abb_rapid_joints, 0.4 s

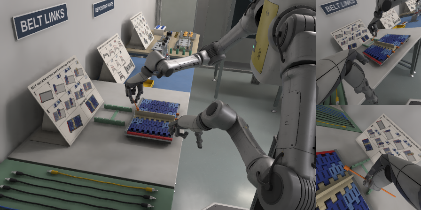R joints 25 38 -46 102 26 -57 29, 621 -174 102, 1 0 -100, 89 45 1, 0, tips 17 41 134, 18 57 136, 7 47 72, -11 44 64. L joints 3 51 -70 136 -15 -55 71, 333 106 125, 0 -26 -97, -93 36 -10, 104, tips 9 10 133, 26 -110 135, 7 -113 135, -11 -44 71. Torso joints 941. Base. Camera 330 960 729, 13 -87 -48, -98 -18 6
T_ROB_R: MoveAbsJ [24.8,37.5,-46.3,102.5,25.9,-57.0,29.3], vmax, fine, tool0;
T_ROB_R: g_MoveTo 0.0;
T_ROB_R: Set_thumb [16.9,40.8,134.2];
T_ROB_R: Set_index [17.7,56.9,135.8];
T_ROB_R: Set_middle [7.1,47.2,72.1];
T_ROB_R: Set_ring [-10.8,44.5,63.9];
T_ROB_L: MoveAbsJ [2.7,51.1,-69.8,136.3,-15.2,-55.4,71.1], vmax, fine, tool0;
T_ROB_L: g_MoveTo 103.7;
T_ROB_L: Set_thumb [8.7,10.3,132.9];
T_ROB_L: Set_index [25.5,-110.5,135.5];
T_ROB_L: Set_middle [7.2,-112.7,135.3];
T_ROB_L: Set_ring [-10.9,-43.6,71.1];
Set_torso [940.6];
Set_base [0.0,0.0,0.0];

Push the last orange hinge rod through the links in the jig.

T_ROB_R: MoveAbsJ [18.1,52.6,-50.2,118.0,39.5,-48.4,12.7], vmax, fine, tool0;
T_ROB_R: Set_thumb [16.8,45.3,132.5];
T_ROB_R: Set_index [18.8,51.3,133.2];
T_ROB_R: Set_middle [7.1,47.2,72.0];
T_ROB_L: MoveAbsJ [2.7,51.1,-69.8,136.2,-15.2,-55.5,71.1], vmax, fine, tool0;
T_ROB_L: Set_thumb [9.1,10.6,133.3];
T_ROB_L: Set_index [25.7,-112.6,135.3];
T_ROB_L: Set_middle [7.2,-112.9,135.3];
T_ROB_L: Set_ring [-10.8,-43.5,71.0];
